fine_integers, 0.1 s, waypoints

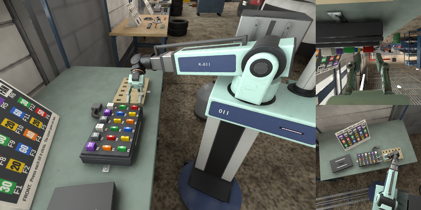R 164 -447 95, 83 35 -43, -39 92 0, 40. Base. Camera 646 -88 537, -71 -35 -62, -44 90 0
16363,-44654,9499,-3964,19842,2526,4009,0,0,0

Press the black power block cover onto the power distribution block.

18308,-44159,11933,-3912,19781,2484,4007,61,31,2
